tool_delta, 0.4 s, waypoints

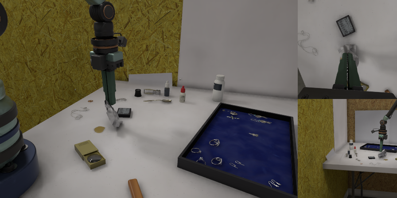R -104 221 575, 4 100 5, 87 -1 -50, 2. Camera 1038, 1 35 94, 100 -2 0

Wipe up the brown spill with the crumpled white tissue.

R466496549503485500503
